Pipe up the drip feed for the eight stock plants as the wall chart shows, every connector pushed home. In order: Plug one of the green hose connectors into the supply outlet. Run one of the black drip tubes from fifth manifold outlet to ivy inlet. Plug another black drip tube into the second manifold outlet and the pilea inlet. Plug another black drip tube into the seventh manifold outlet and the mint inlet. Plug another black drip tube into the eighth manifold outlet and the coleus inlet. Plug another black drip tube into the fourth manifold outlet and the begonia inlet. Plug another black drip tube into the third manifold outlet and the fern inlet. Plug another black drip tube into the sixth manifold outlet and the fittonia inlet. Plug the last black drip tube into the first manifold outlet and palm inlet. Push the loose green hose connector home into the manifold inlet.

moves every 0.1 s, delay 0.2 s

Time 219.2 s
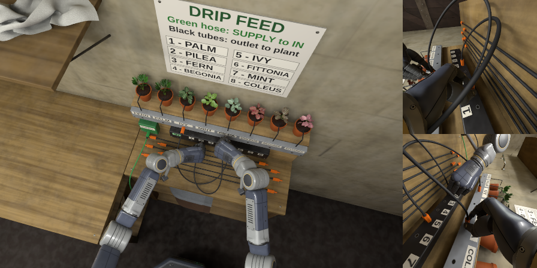C568 R526756347517558580402500521000t517540624i516561625m506545563r490543556l478542551e550755235 L500784352528558576406500534000t517463623i516443626m506455563r490457556l478459551e425766260

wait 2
R502500503 L499499504
R501500501 L500499500
R500499498 L499499498
R499499496 L499499496
L499499496
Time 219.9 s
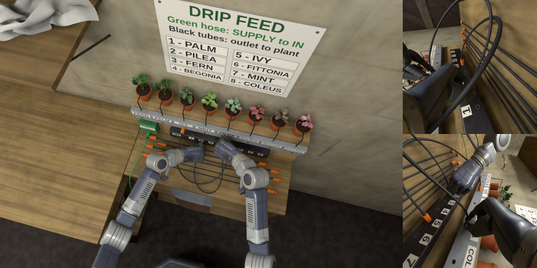C568 R526756347517558580402500521000t517540624i516561625m506545563r490543556l478542551e550756234 L500784352528558577406500534000t517464623i516443626m506455563r490457556l478459551e424766259

hold
Rt502530485i506469484m500501500r500500499
Rt501522490i504476489m500501499r500501498l500500499
Rt500515494i503482493
Rr499500500
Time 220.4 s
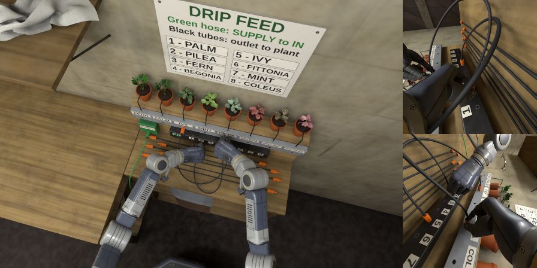C568 R526757347518557580402500522000t516540624i516561625m506545562r490543556l478542551e550757234 L500784352528558577406500534000t516464623i516443626m506455563r490457556l478459551e424768258

Rt501518493i502481492l500500501
Rt501517494i502483494m500500501r500500501
R501498500t502520492i502480492 L500498500
R502499504t502521491i502479491 L500498504t505466483i508536479
Rt501509497i502490497 Lt502484494i503518493
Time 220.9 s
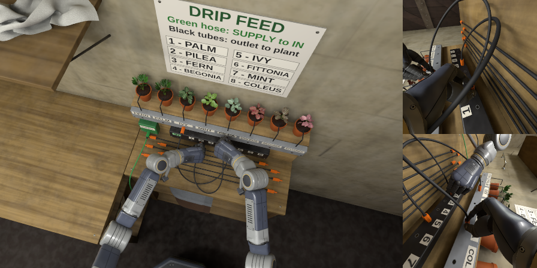C568 R526757347518557580402500522000t515539624i517561625m506546562r490543555l477542550e550757233 L500785352528558577406500534000t516464623i516443626m506455563r490457556l478459551e424768258

R501499501t500499500i501500500m500500499 L500499501t499500500i500499500
R500499500t499498500i501502500 L500499499t499501500i500498500
R500499499t499497500i501503500 L499499499t499502500i499497500
R499496497t499497500 L499496497t499503499i499497499
R499491494t500498500i501502500 L498491494t499505500i499495500m500500502r500501502l500501502
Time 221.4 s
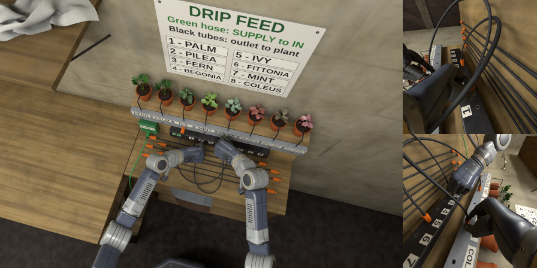C568 R526756347518557580402500522003t516537624i516563625m506545561r490543556l478542551e550756234 L500784352528558577406500534003t516466624i516440626m506455563r490457556l478459551e424767259

R497487488t500495500i500501500m500499503r500499501l500499501 L497487489m500501507r500502506l500501503
R496486483t500499500i498502500m500498512r500497508l501497507 L495485484t499501501i500501500m500501511r500503509l501502507
R495488479t500501500i498498500m500498512r500497510l501497509e507504493 L492485479t500496501i501506500l501501507
R494490475m500500509 L489486477
R494491471l501500503 L486486474t500498500i500502500
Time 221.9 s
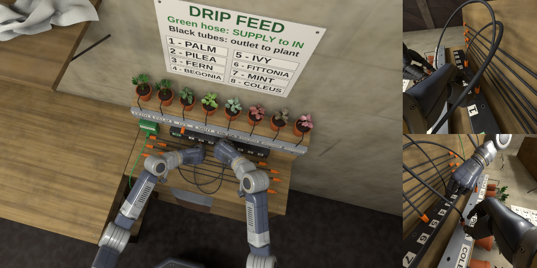C568 R525752343518557580402500522008t515532624i517565625m506544566r490542558l478540553e551757233 L499780348528558577406500534010t515471624i515435626m506457569r490459562l478460555e422769257

R494491469i500497500 L482483472t500498500i500501500m500500501
R495489467i500497500 L479478470
R495487465i500497500 L477475469e485507490
R495487464i499500500 L477473469
R496488464t501508498i501494498m500500499r500500499l500500499 L476473470
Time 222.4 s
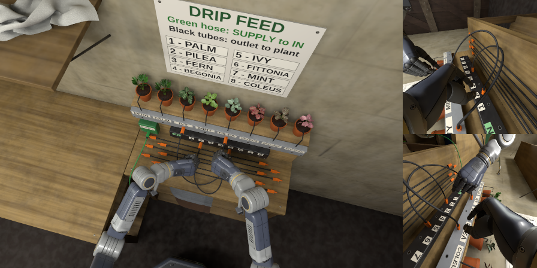C568 R522747327518557580402500522004t515534624i516562625m506544574r490540566l479539560e555763226 L490770333528557577406500534002t515466625i516441626m506457574r490460566l479461560e415775249

R502494466t499500500i500499500m500499500r500500501l500501500 L476479474
R510502469499500500500t500507498i501493498m500500499r500500499l500500499 L478488478
R519512472t501513495i502487496m500500497r500500497l500500497 L480499483499499500500
R527522474498500500500t500497501i500502501m500501500r500500501l500499500 L481508488498498500500
R532527476498501500500t500499501i500501501m500500499r500501500l501500500 L482513491498498501500
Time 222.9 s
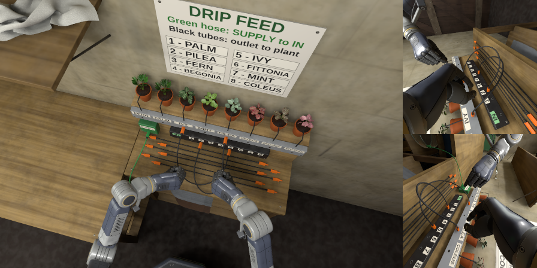C568 R524743307518557580402500522000t515540623i516556624m506543574r490540565l479539559e557771215 L477759317527557577406500533002t515466625i516441626m506457574r490460566l479461560e409780242

R533529477t500493502i499505502m500500502r500500502l500500502 L482514492499498501500
R533529477499501501500 L481515492499497500500
R533529476498501501500l500500501 L481515492499497500500
R533529476498501500500 L482515492499498501500
R533529477498501500500 L482515492499498501500
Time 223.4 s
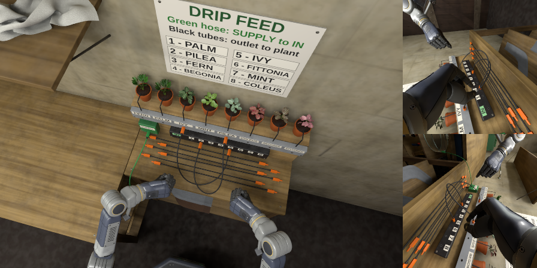C568 R542759294519559579403500523000t515536624i516558625m506544574r490540566l478539559e553782197 L466767312524559577404501529002t515466625i516441626m506457574r490460566l479461560e408785231

R531529482498501500500 L484516496498498501500
R527529490 L488518502
R521529503 L494521511499499500500
R516528516 L501524520
R512526525 L505525526500499500500
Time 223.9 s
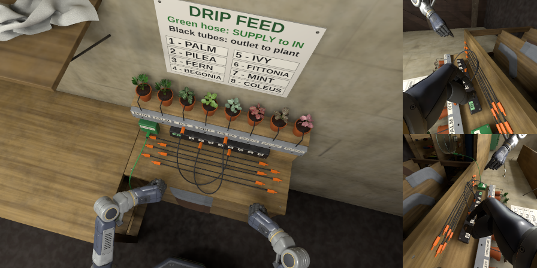C568 R559775286519561577403500525001t515535624i516559625m506544574r490540566l479539560e548786188 L458776311521561576403500526002t515466625i516441626m506457574r490460566l479461560e409788223

R509525529 L507525529
R507523527 L508523528
R506519525 L507519525
R505515521500501500500 L506515521
R504513518e509493509 L504513517
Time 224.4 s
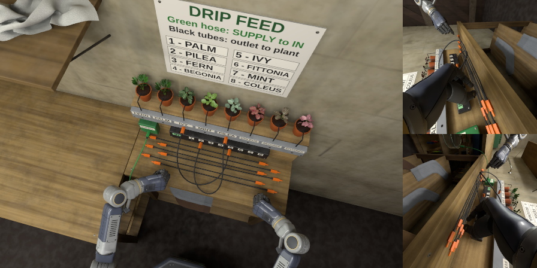C568 R565790300519561577403500524001t515535624i516559625m506544574r490540566l479539560e552783194 L461790326520562576403501525002t515466625i516441626m506457574r490460566l479461560e409786230

R503511514 L503511513
R503509509 L503509510
R501505505 L502506506
R500502502
hold
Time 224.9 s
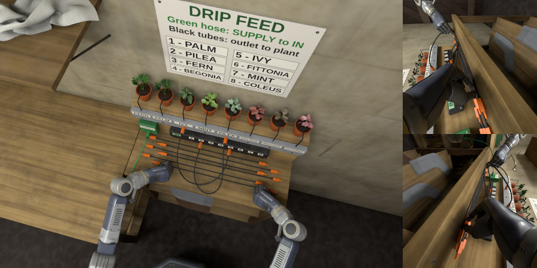C568 R567796308520562576403500525001t515535624i516559625m506544574r490540566l479539560e554781197 L463796334520562576403501525002t515466625i516441626m506457574r490460566l479461560e409784234

hold
hold
Rt501499501
R499500497t501498501 L499501498
R498501493 L498501493
R497501488t502498500 L497500488
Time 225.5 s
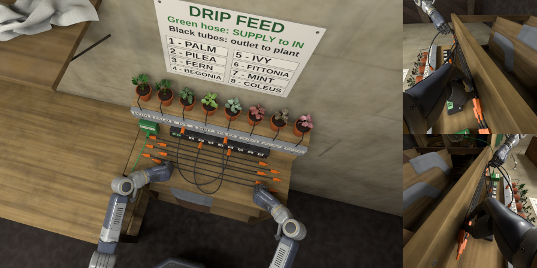C568 R567797309520561576403500525001t514536624i516559625m506544574r490540566l479539560e554781198 L464797335520562576403501525002t515465625i516441626m506457574r490460566l479461560e409784234

R496500483 L496500483i500500499
R494500480 L494501480t502500500
R494500478 L494501478
R494500479t504498501 L494500479
R495500482 L495500483
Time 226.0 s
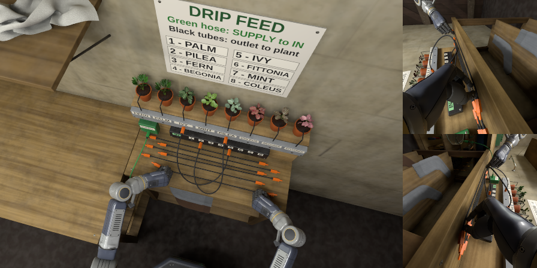C568 R565797301520561577403500525001t514535624i516558625m506544574r490540566l479539560e549785191 L462797327520561576403501525001t514465624i516440625m506457575r490460566l479461560e410787226

R496499487i500501500 L496498488t503501500
R498494493500502500500 L498494493500498500500i500501500
R499490496500505500500t503500500 L499490496500495500500t502501500i499499500
R498488495500510500500 L499488495500490500500t500496499i500503499m500500499l500500499
R498489494500514500500t499501499 L498489494500486500500t499500500i500500501l500501500
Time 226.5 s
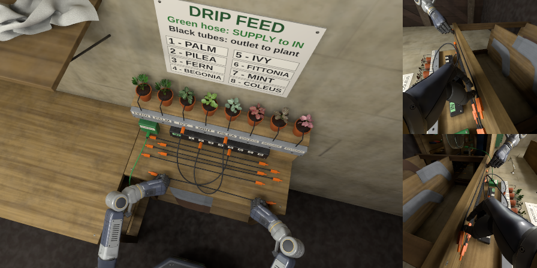C568 R563796294521561576404500526003t516534625i516559625m506544574r490540566l479539560e546787187 L460796321519561577403501524001t516464624i516441625m506457575r490460566l479461560e411789221

R500492495501516500500t498501499 L498492496501483500500t499497499i500502499
R502496497501518500500t498501500 L497496498501482499500t499502501i500499501
R503499499500519500500 L496498500500482499500m500500501
R503499499500519500500 L496499501500482500500
R504499499501518500500 L496500502501481500500
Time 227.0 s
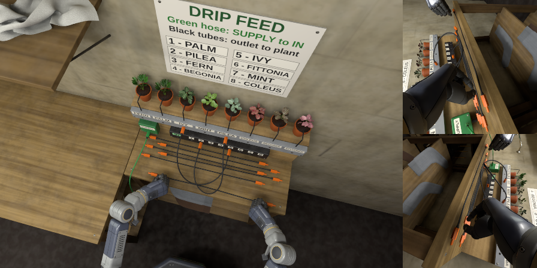C568 R564792292540561568414500551002t516535624i516559625m506544574r490540566l479539560e538790183 L458792319498561579400501497000t515463624i516443625m506456574r490460566l479461560e415791214

R504500499501518500500 L496501501501481500500
R504500499501519500500 L496500501500482500500
R504501499500519500500t500493500i499506500 L495500502500482499500t500506500i499495500
R504500499500518500500 L495500502501481499500t500507500i499494500
R505500498501518500500 L495500501501481500500
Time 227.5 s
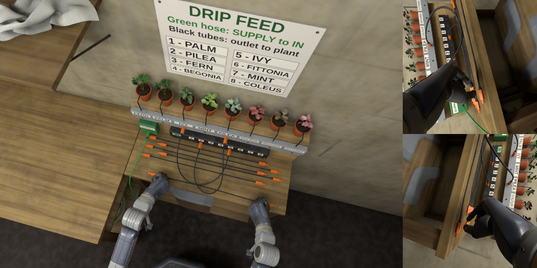C568 R568792291563561548440499580002t515535625i516559625m506544574r490540566l479539560e531791181 L454792320469561573409502459002t515465625i516441626m506457575r490460566l479461560e417791211

R505500497501519500500t500498500 L495500500500481500500
R505500497500519500500 L494500500500481500500
R505500497500519500500i500501500 L494500500501481500500
R505500497501519500500 L494499500501481499500
R505499497501519500500 L494499500500481499500
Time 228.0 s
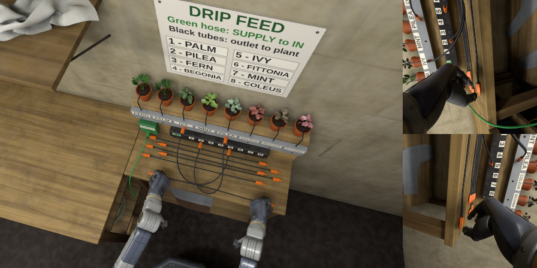C568 R571792289575561526468499595011t515528625i515564625m506544574r490540566l479539560e531791183 L451792320447561559426502432011t515472625i515436626m506456575r490460566l479461560e418791215

R505499497501519500500 L494500500500482500500
R505499498501518500500 L494500501500482500500
R504500500500518500500 L495501502500481500500
R503501502500519500500 L497501503501481500500e509491526
R502501502500516500500 L499501502501485500500
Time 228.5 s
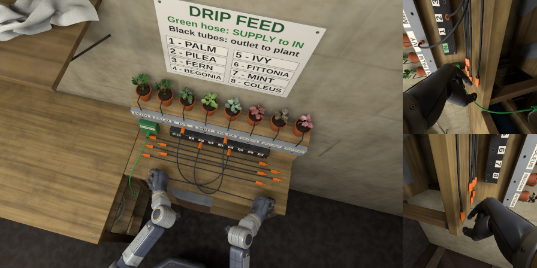C568 R574793287579561499503497600012t515528625i515565625m506544574r490540566l479539560e533789190 L447793320431561538455503411011t515472625i515436626m506456575r490460566l479461560e422788225

R501500501500508500500 L500500501500492500500
hold
hold
hold
hold
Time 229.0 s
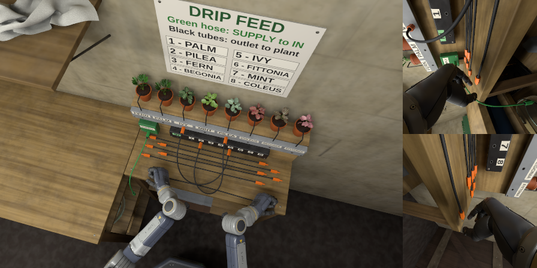C568 R575793288577561482525497597012t515528625i515565625m506544574r490540566l479539560e536787199 L446793321424561522475504403011t515472625i515436626m506456575r490460566l479461560e425785233

hold
R499500499 L499501500
R499500499
hold
hold
R495501503499500500500t500501500i500499500 L507501500499500500500t500499500
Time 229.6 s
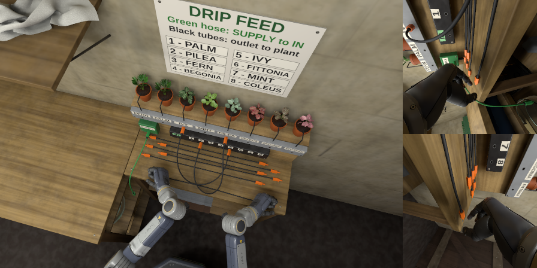C568 R575793288577561482525497597012t515528625i515565625m506544574r490540566l479539560e536787199 L446793321424561522475504403011t515472625i515436626m506456575r490460566l479461560e425785233

R490503507498499501500 L513503501498501500500
R490504508 L514504502498501500500
R492505506499500500500 L511504502498500500500
R495506503499500500500 L507505501
R497506501 L503506499
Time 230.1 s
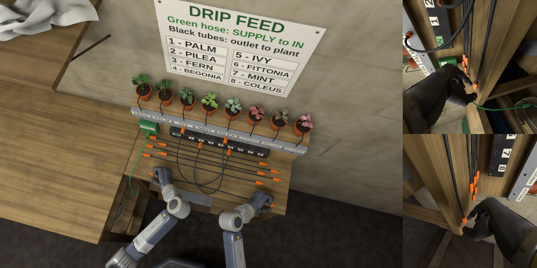C568 R571796291577561481524500597010t515529625i515564625m506544574r490540566l479539560e536786202 L452795322424562521474501403010t515471625i515436626m506456575r490460566l479461560e428784236

R497503496501500499500 L500504495501500500500
R497500492502500498500 L498501491503500501500
R497500491505500497500 L497500490507500500500
R497500491509501495500 L497501490510499499500
R498501492513501494500 L497501492513499499500
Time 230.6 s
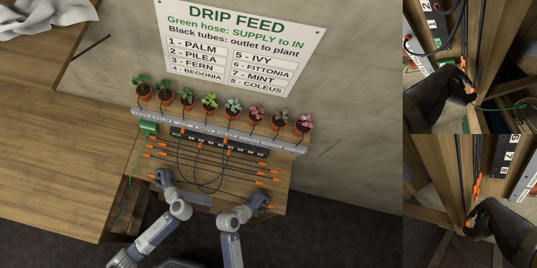C568 R570797289578560482524497597010t515529625i515564625m506544574r490540566l479539560e535787200 L452797320423560522475504403010t515471625i515435626m506456575r490460566l479461560e428784235

R498502494515500494500 L498501493516499498500
R498502494515500494500 L499501495517499497500
R499501495515501494500 L499501496516500498500
R499502497516501494500 L499502497516500498500
R499502498515500494500 L500503497516499498500
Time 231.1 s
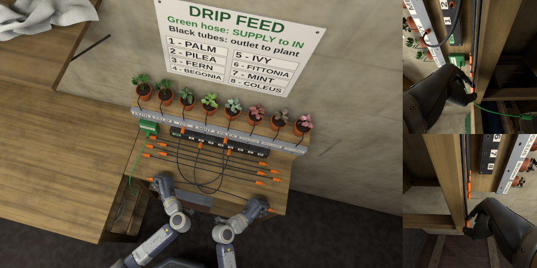C568 R569798286584555496523470593010t515529625i515564625m506544574r490540566l479539560e531790188 L451798317425555537477531408010t515471625i515435626m506456575r490460566l479461560e424788225

R499501499509500496500 L500501498510500498500
R500500499
hold
Rt500505500i500496500 Lt500495500i501506500
Lt500494500i501507500
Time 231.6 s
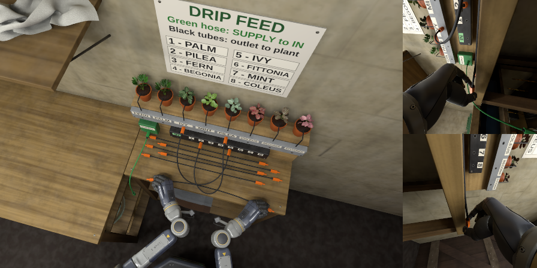C568 R569799286587549505521453586010t515529625i515564625m506544574r490540566l479539560e528791183 L451798317427550547478547415010t515471625i515435626m506456575r490460566l479461560e422790221

Rt500505500i501495500 Lt500494500i501507500
Rt500505500i501495500 Lt500495500i500501499
Rt500505500i499500500 Lt500497499i500505498
Rt500503499i500497499 Lt501492497i502511496m500500498r500499499l500499498
Rt500508497i501490497m500500498r500500498l500500499 Lt501487495i503517495m500500497r500500497l501500497
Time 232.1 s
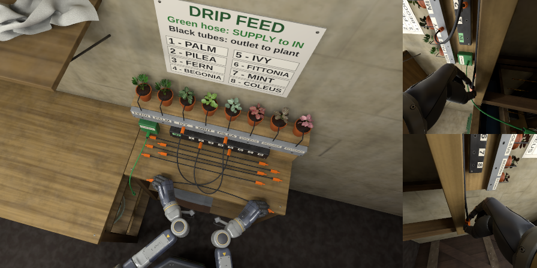C568 R569798286587549505522453586003t515535625i516560626m506544574r490540566l479539560e528791183 L451798317427550546478547415002t515465625i516440626m506456575r490460566l479461560e422790221

Rt501513495i503484495m500500497r500500497l501500497 Lt501484494i503518494m500500497l501500497
Rt502515494i503484494m500500497 L500500499m500500497r500500497l501499497
Rt502516494i503484494m500500497r500500497l501501497 Lt502485495m500500497r500500497l501500497
R499499499m500500497r500500497l501500497 Lm500500497r500500497l500500498
R499496498m500500497 L499497497m500500497r500500497l500500498
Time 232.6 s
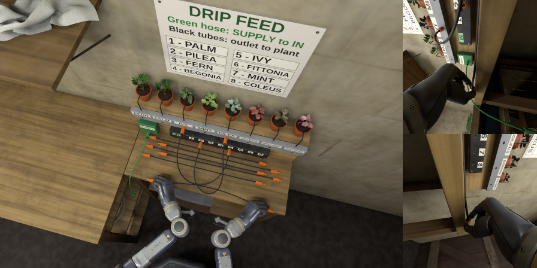C568 R569798286587549505522453586000t515536624i516559625m506544571r490540563l479539556e528791183 L451798317427550546478547415000t514464624i516442626m506456570r490460562l479460555e422790221

R498493496m500500497r500500497l500500498 L498493496
R498491493 L498490494i503516494m500500497r500499497l500499498
R498490491m500500497r500501497l500501498 L497489492
R498488489 L497489489m500500497l500499498
R497488489m500500497l500501498 L497489488m500500497r499499499
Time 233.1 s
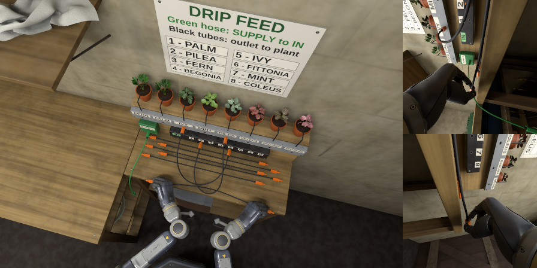C568 R568796284587549505522453586000t515536624i517559625m507544567r491540559l479540553e528791182 L451795315427550546478547415001t515465624i516442626m506456567r490460558l479460553e421790220

R498493493r499501499 L498492492
R499498497
Rm500501499r499501499l500501499 Lm500499499r500498499l500499499
hold
hold
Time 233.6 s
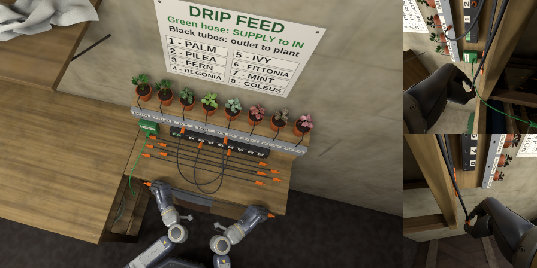C568 R567792281587549505522453586000t515536624i517559625m507544564r490541557l479541551e526792178 L450792311427550546478547415001t515465624i517442626m507456563r490459557l478459551e421791216

Rt503515495r500502499
R499498499
L500499499
hold
hold
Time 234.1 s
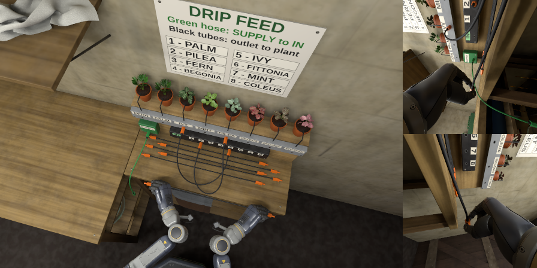C568 R567792281587549505522453586001t515536624i517558625m507545563r490543556l478542551e526792178 L450792311427550546478547415001t515465624i517442626m507455563r490457556l478458550e421790217

L499499499t503484495
hold
hold
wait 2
R496492494497493501500 L502488492497507501500
R492484488493486502500t503517494i502483493 L504476485494514503500t503483494i502517493
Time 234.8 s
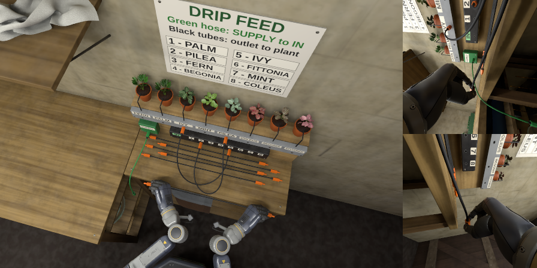C568 R567792281587549505522453586001t515536624i517558625m507545563r490543556l478542551e526792178 L450792311427550546478547415001t515465624i517442626m507455563r490457556l478458550e421791216

R491479484493484502500 L503471481493516503500
R491479485493484501500 L503471482493516502500
R492481487493484501500 L503471484493516502500
R493481488493484501500 L504472484494516503500
R493480489493484500500 L506472485494516504500
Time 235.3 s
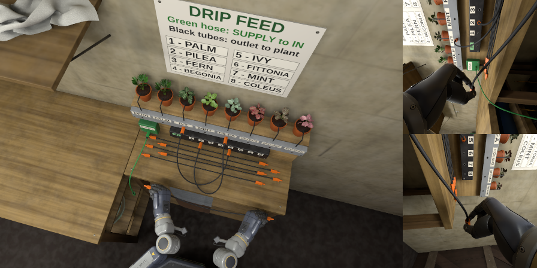C568 R564784276583553519502463593001t516536624i516558625m507545563r490543556l478542551e520791168 L452780304437553557457537418001t515465624i516443626m507455563r490457556l478458550e418792207

R492481491493483500500 L509472487494517504500
R492481496493483499500 L512472491495517504500
R493481501494483498500 L515473495496516504500
R493482504494483498500 L518473497496517505500
R493481505495483497500 L520473497496517505500
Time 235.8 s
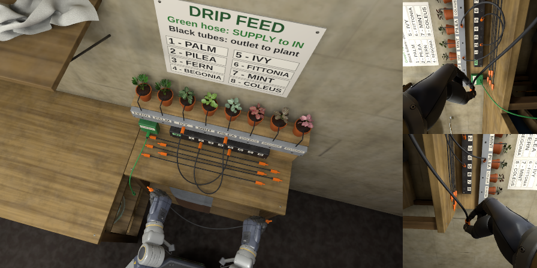C568 R559774272574556536473476593001t516536624i516558625m507545563r490543556l478542551e517791165 L457765298453556568431525432001t515465624i516443626m507455563r490457556l478458550e418792208

R493481505495483497500 L520472497497517505500
R493481505495483498500 L519473498497517505500e507484547
R494482505495483498500 L519474499497517505500
R495484507495482497500 L518477501497517504500
R497488510496482497500e529493525 L517483505498517503500
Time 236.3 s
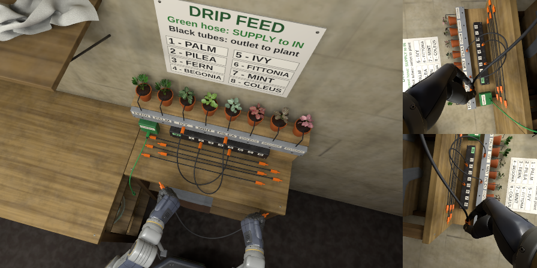C568 R555764275563557553443487581001t516536624i516558625m507545563r490543556l478542551e525792179 L469750297472557577411513457001t515465624i516443626m507455563r490457556l478458550e422786231

R499492513498482498500 L515488509499517503500
R501495515499483498500 L514493512500517503500
R502497517499483498500 L513496515500517502500
R503498518499482499500 L513497516500517501500
R503498519500482499500 L512497517501517501500
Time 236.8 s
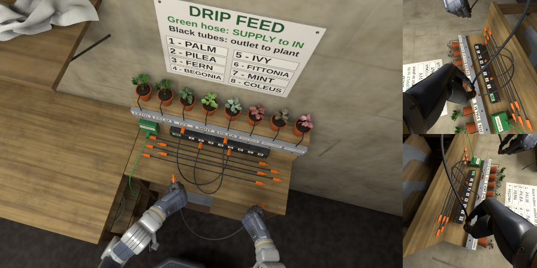C568 R553758283543557570417496555001t516536624i516558625m507545563r490543556l478542551e541787193 L480742302495558581400504491001t515465624i516443626m507455563r490457556l478458550e423777247

R503497519500482498500 L513497517501517502500
R503498518500483498500 L512497517501516502500
R502502520500486498500 L512499518501514501500
R500507523500489499500 L511502520500511500500
R497513526500493499500 L511506522500506500500
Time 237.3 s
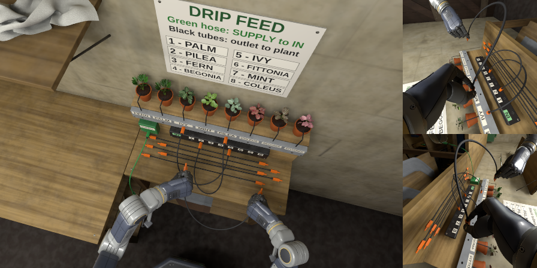C568 R554757294522557579404499527001t516536624i516558625m507545563r490543556l478542551e550781201 L487741311517557580402501520001t515465624i516443626m507455563r490457556l478458550e421773253

R495518528 L511509524500503500500
R495520529 L511510525
R495521530500500500500 L510510525
R495521529 L510510525
R495521527 L510509524
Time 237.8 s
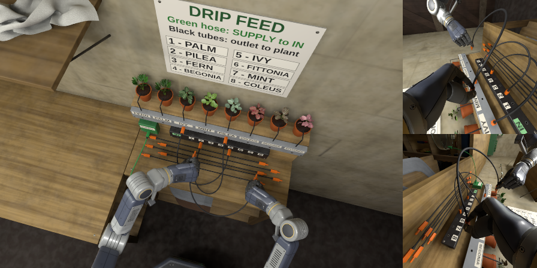C568 R552767311513557581401500516001t516536624i516558625m507545563r490543556l478542551e552777209 L495745326526558577405500531001t515465624i516443626m507455563r490457556l478458550e423768258

R495518524 L508508520
R496515521 L507507517
R497512517 L506506515
R497510514 L505504512
R498505508 L502502506
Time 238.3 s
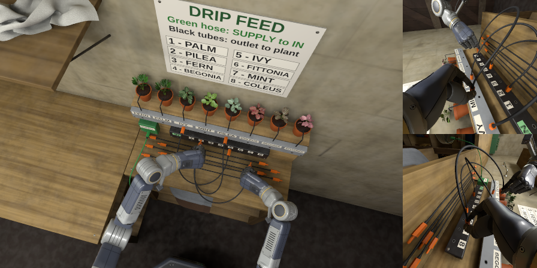C568 R550777325513558581401500516001t516536624i516558625m507545563r490543556l478542551e551774215 L500750339525558578405501531001t515465624i516443626m507455563r490457556l478458550e426764261

hold
hold
R500499498
hold
hold
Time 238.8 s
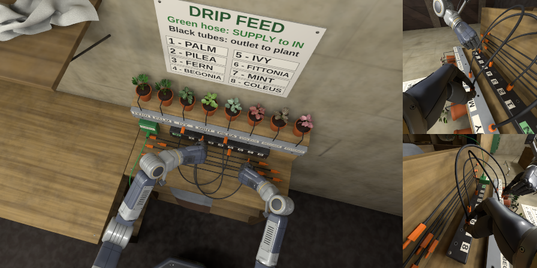C568 R549779328513557581401500516001t516536624i516558625m507545563r490543556l478542551e550774216 L501751341526558578405501531001t515465624i516443626m507455563r490457556l478458550e426763262

R500505503500499500500t501517494 L501505503
R502510507 L502510507500501500500
R502511509500499500500 L502513508500502500500
R502510508500498500500 L501511508
R501506507 L501507507501501500500
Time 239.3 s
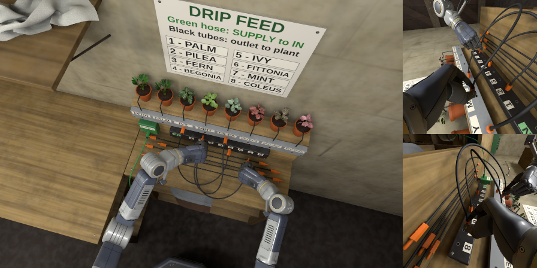C568 R550782330513557581401500515001t515536624i516558625m507545563r490543556l478542551e551773217 L501754343526558577405501531001t515465624i516443626m507455563r490457556l478458550e427763262

R501502505 L501502506
R501500503 L501500504500500500500
R501499503 L501499502
R500499503 L501499502
R500499502 L500499502
